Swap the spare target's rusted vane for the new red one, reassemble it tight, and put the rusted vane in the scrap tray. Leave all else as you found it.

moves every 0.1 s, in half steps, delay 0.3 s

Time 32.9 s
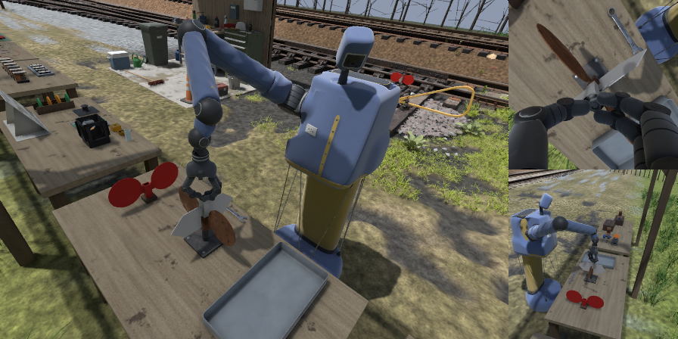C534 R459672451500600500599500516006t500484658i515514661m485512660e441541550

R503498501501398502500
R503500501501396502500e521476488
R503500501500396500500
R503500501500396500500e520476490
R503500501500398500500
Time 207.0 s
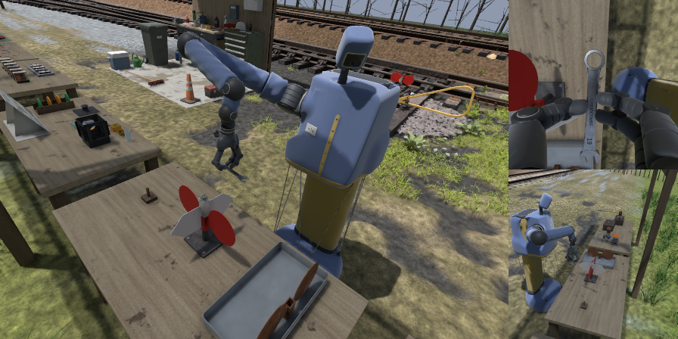C534 R478668504500600500574501567010t500481659i515514660m485514660e428559595

R463498480499570498500e494516505
R465500479498570501500e493514504
R471500481498560501500e496512500
R480500481500546500500e496510496
R487504478500528500500
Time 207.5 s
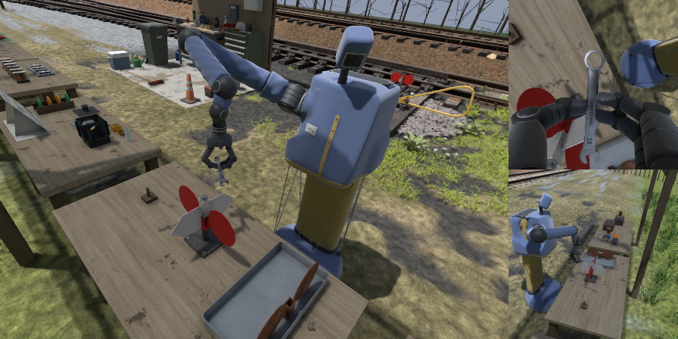C534 R469667499501600500598499519010t500481659i515514660m485514661e430554596

R492510475499514503500
R498508483
hold
R504494500
hold
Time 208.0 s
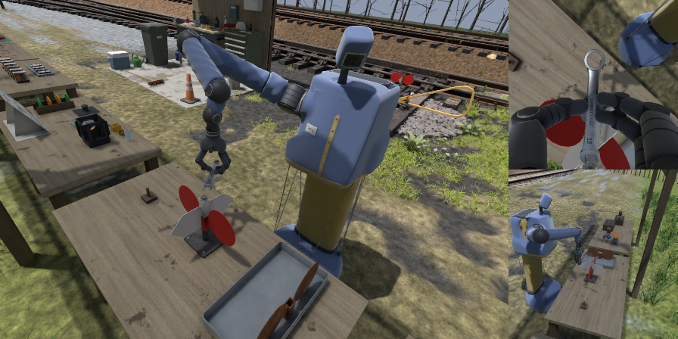C534 R464670493500600500599500488010t500481659i515514660m485514661e429556592

hold
hold
hold
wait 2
R498498487500502500500
R494500474
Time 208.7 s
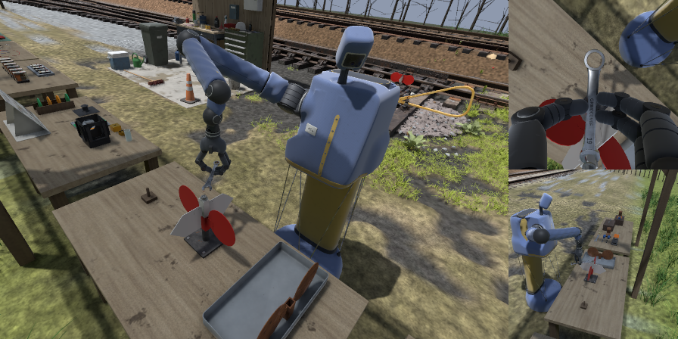C534 R464670493500600500599500488010t500481659i515514660m485514661e429556591

R494500470500502500500
R497500475
R501498484498502501500
R503496487
R506494490498504501500
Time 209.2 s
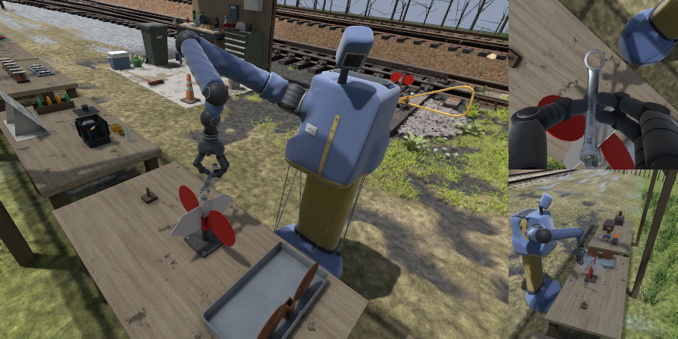C534 R463670488500600500599500487010t500481659i515514660m485514661e428556587

R512496492500506500500
R517496494500508500500
R520496495498512501500e500498496
R522496496498514501500e502496495
R522496496499516498500
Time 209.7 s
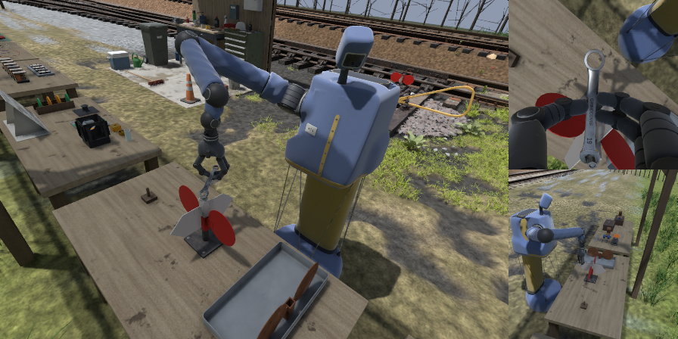C534 R464670485500600500599500483010t500481659i515514660m485514661e428556583

R521496494499518498500
R521496492500518500500
R517496489500514500500
R513496489500510500500
R507496488
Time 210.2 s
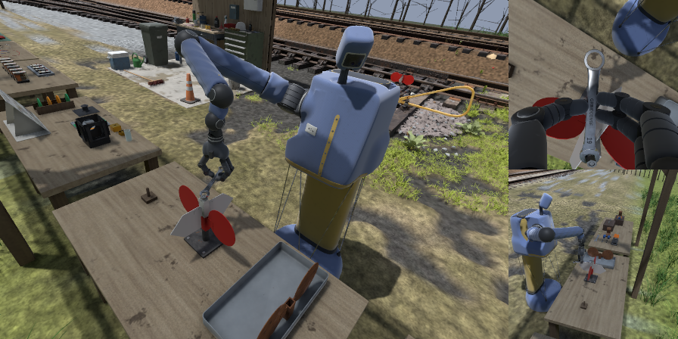C534 R468670484500600499595500469010t500481659i515514660m485514661e429555581

R504496485500502500500
R500496482
R500498482
R502496486
hold
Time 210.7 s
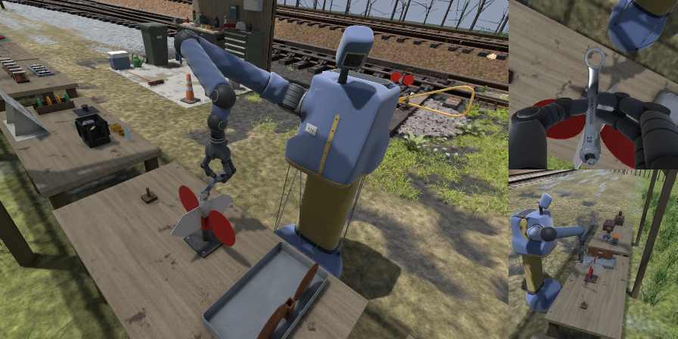C534 R470670481500600500593500462010t500481659i515514660m485514661e429554577

Rt500514492i500494498m500485492
R503498501t500506498i500494499m500493497
Rt500506499m500494498
Rt500506498i500494498m500494498
Rt500507497i500493497m500493497
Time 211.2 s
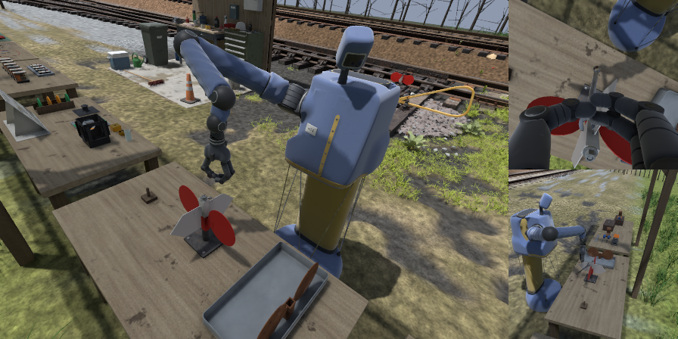C534 R470670479500600500593500463000t500493653i515504655m485504656e429554575

Rt500508497m500492497
Rt500507497i500493498m500493497
Rt500504499i500496499m500496498
Rt500501500i500499500m500499499
Rt500497502i500502501m500502501
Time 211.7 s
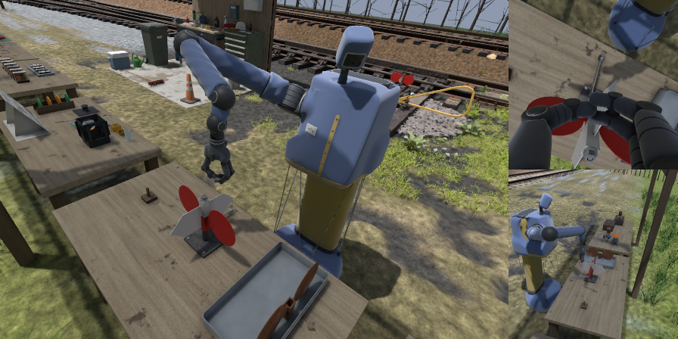C534 R470670479500600500593500463000t500494655i515503657m485503658e429554575

Rt500496502i500503501m500502501
Ri500502501
Rt500498501
R505498502
R517496516t500497501i500504501m500504501
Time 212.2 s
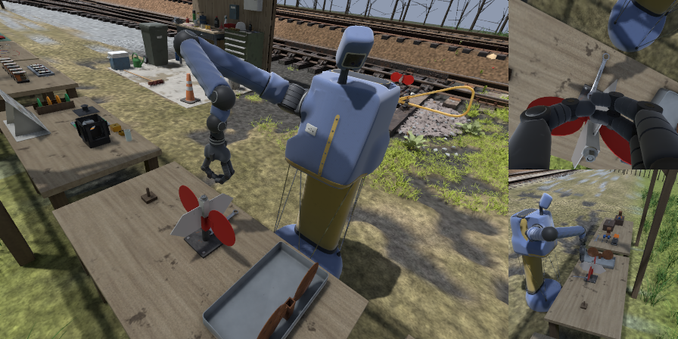C534 R470670479500600500593500463000t500491657i515505659m485505659e429554575

R536496536t500489501i500513501m500513501
R558494558t500485501i500518501m500518501e499500534
R573496575t500487500i500516500m500516500e500498540
R574514573498504501500t500492501e496508533
R563538560496510502500i500504500e489524519
R542574535495518503500t500499500e479546495
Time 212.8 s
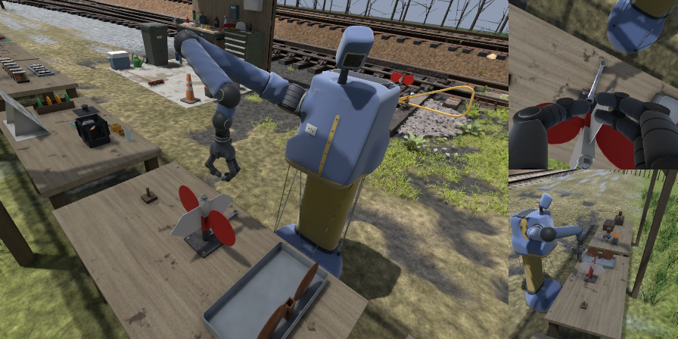C534 R476670486500600500593500463013t500481658i515516660m485516660e429554579

R521602512492524502500e474566475
R511618499490526503500e473582460
R506618495491526504500e473584455
R503606492493520504500e480580459
R501592488495512503500
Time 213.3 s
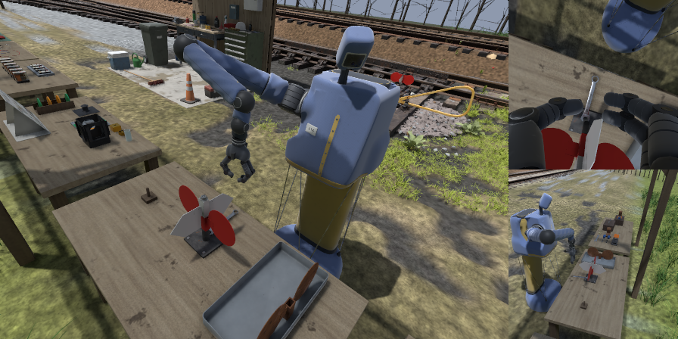C534 R489684498497600495588501452030t500473658i515525660m485525660e426561578

R497584486495506503500
R495580485
R495568485e494554479
R498550487e496536487
R501524493e498524496
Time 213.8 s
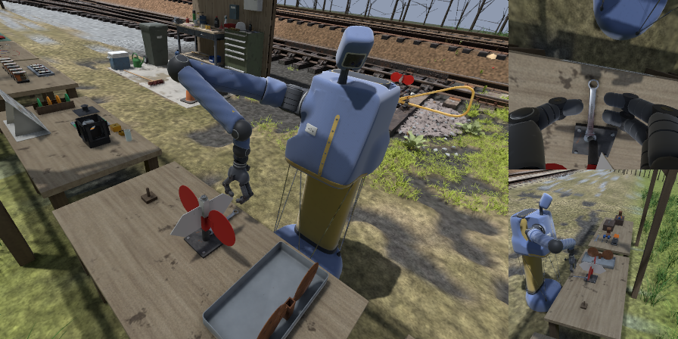C534 R489712496493599491579500439030t500473658i515525660m485525660e421581566

R502506499
hold
hold
hold
hold
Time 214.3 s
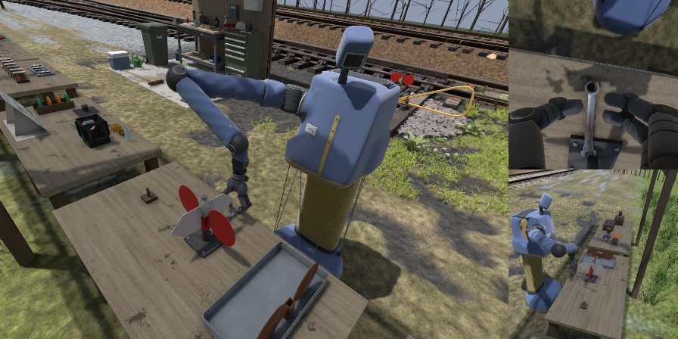C534 R488724493493599490579500439030t500473658i515525660m485525660e420589561

hold
R496510491
R488522484501502502500
R485528483
R489526487
R495524494
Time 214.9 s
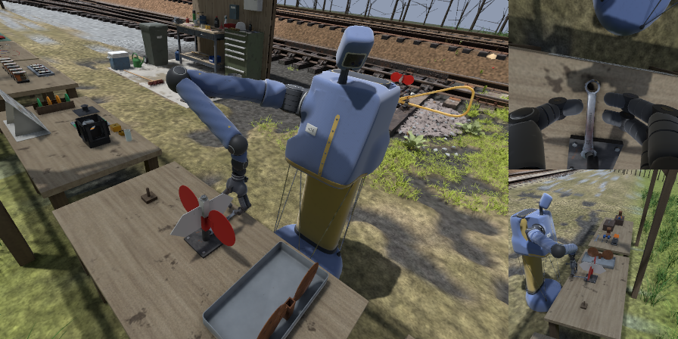C534 R487725492493599490579500439030t500473658i515525660m485525660e420590561

R499520498
R502510499
hold
hold
R503498501
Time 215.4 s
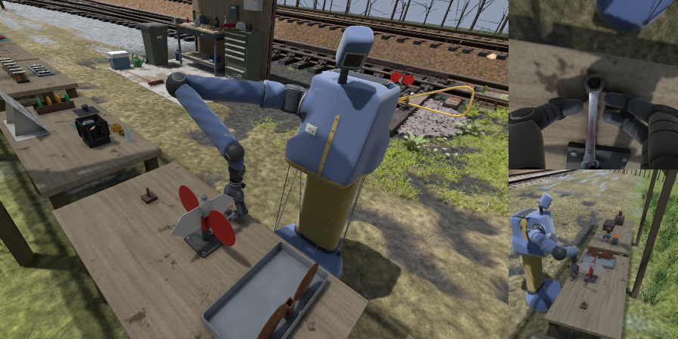C534 R485732490492599491579500438030t500473658i515525660m485525660e420595559

hold
R503500501
R502502499
R502504499
R503504501
R503504501
R503504501
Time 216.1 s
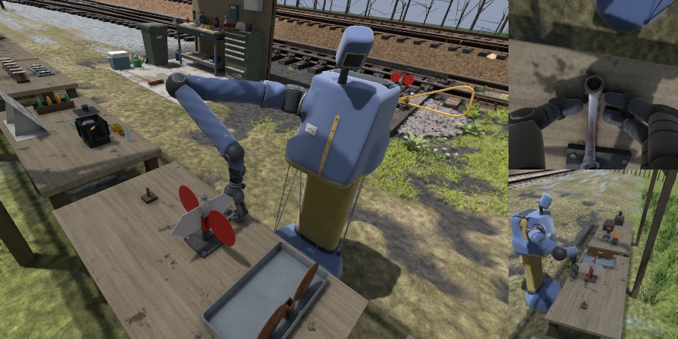C534 R485733490492599491579500438030t500473658i515525660m485525660e419596559

R503496501
hold
hold
hold
hold
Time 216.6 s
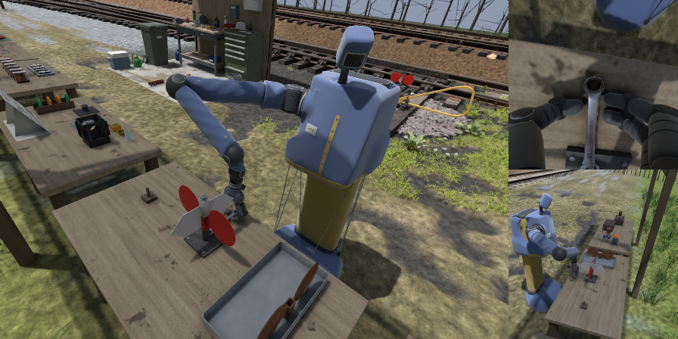C534 R485734490492599491579500438029t500473658i515525659m485525660e419597559

hold
R502496499
R502492499499500498500t500505500i500496500m500496500
Rt500506500i500495500m500495500
Rm500495500
Rt500503500i500495500m500495500
Rt500502500i500495500m500495500
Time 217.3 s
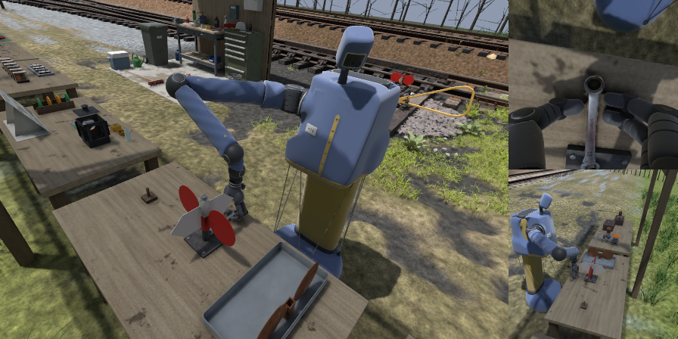C534 R485733490493599490579500438026t500475658i515524660m485524660e419597560

Rt500502500i500495500m500495500
Rt500503500i500495500m500495500
Rt500504500i500495500m500495500
Rt500501500i500500501m500495500
Rt500501499i500498499m500498499
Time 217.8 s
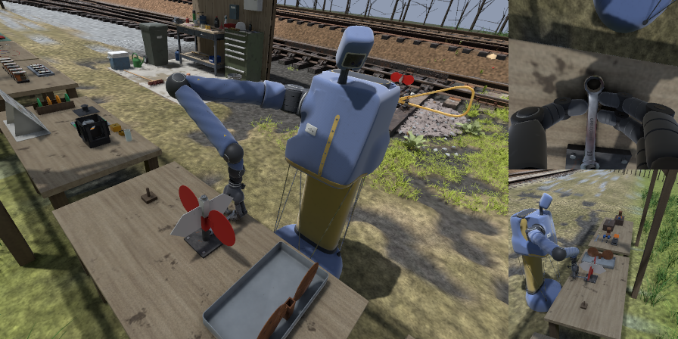C534 R485733490493599490579499438014t500480658i515517660m485516660e419597560

Rt500502498m500498498
Rt500504498i500496498m500497498
hold
hold
R504498500
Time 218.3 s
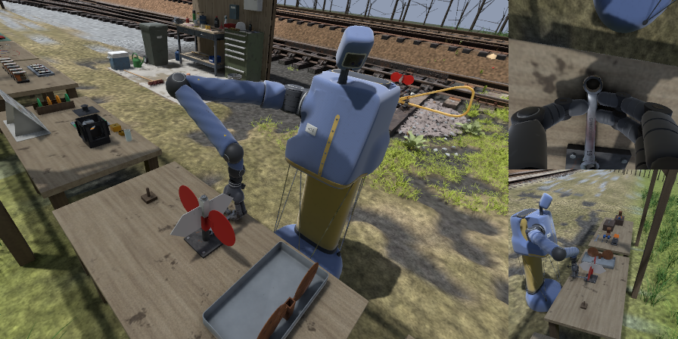C534 R485733490493599490579499438011t500481658i515515660m485514660e419597561

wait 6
R503496501
hold
hold
hold
Rt500505498m500495498
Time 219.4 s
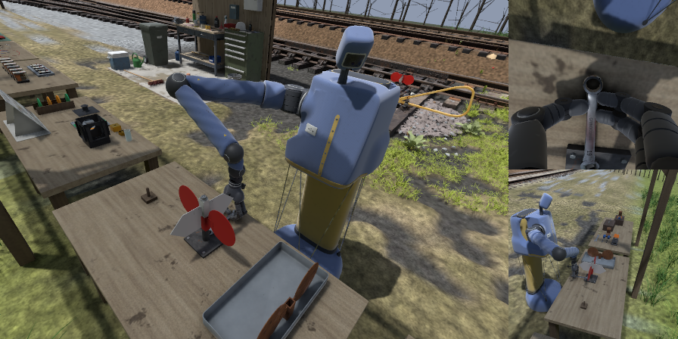C534 R485733490493599490579499438011t500481659i515515660m485514660e419597560

hold
Rt500506497i500496498m500494497
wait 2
R502498499t500507496i500494498m500493497
R500498500
Rt500509495m500492496
hold
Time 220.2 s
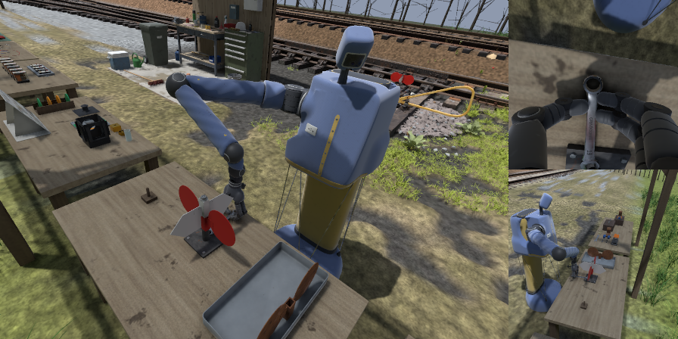C534 R485733490493599490579499438010t500481659i515515660m485514660e419597560

hold
Rt500510494i500493497m500491495
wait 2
Rt500511493i500492496m500490494
hold
R504498498t500512493i500491496m500489494
hold
Rt500513492
R503498501
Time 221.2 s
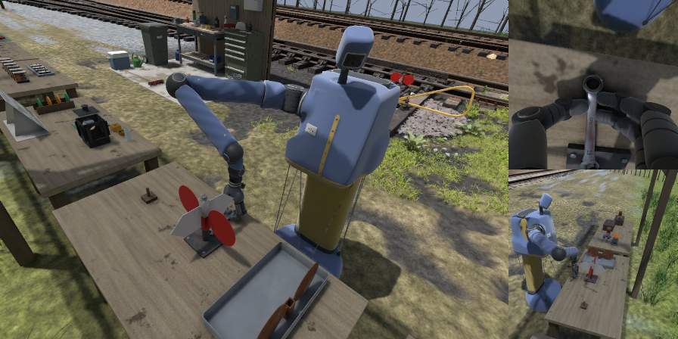C534 R485733490493599490579499438010t500481659i515514660m485514660e419597561

Rt500514491i500490495m500488493
hold
Rt500515491i500489495m500487493
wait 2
R507494505
R510490511
R516488519
R520490526
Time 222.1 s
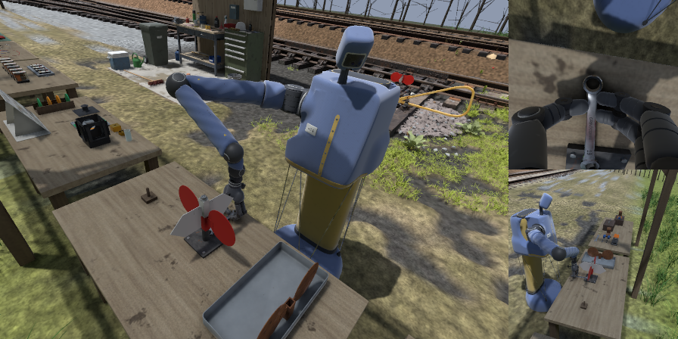C534 R485732490493599490579499438010t500481659i515514660m485514661e419597561

R514492533501492502500
R502494535501482502500
R484496535502472499500e492500573
R469496536502466499500e492498591
R460496536502464499500t500516489i500490495e494512601
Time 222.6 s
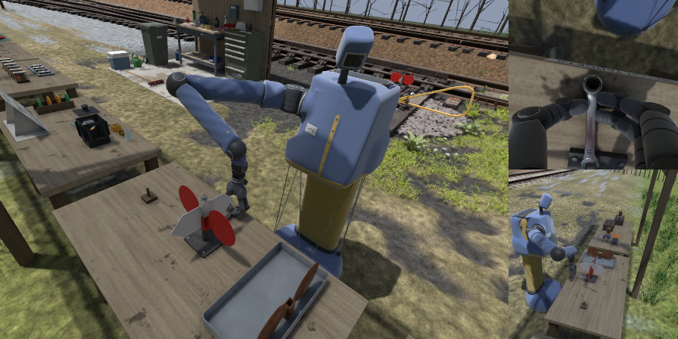C534 R488731496493599490581500442010t500481660i515513660m485513661e419596563

R460496531502464499500e496534605
R460500531504462500500e498538599
R459498534504462500500e503520583
R460498531503462501500e506506575
R461498530503462501500e507500568
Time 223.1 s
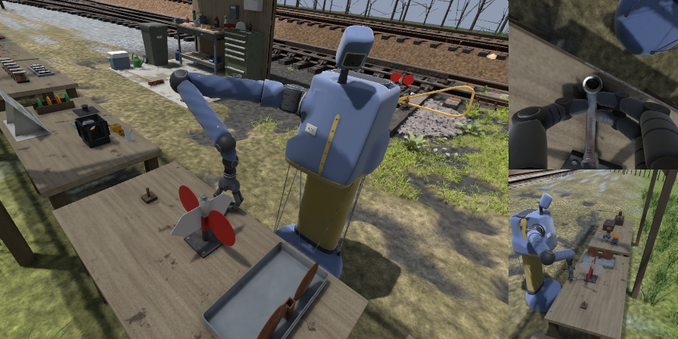C534 R479731505498600491595499470010t500481660i515514660m485513661e417599584

R462500532503464501500
R465498528503468501500
R478502518503478501500
R491506509501490502500
R499504503501496502500
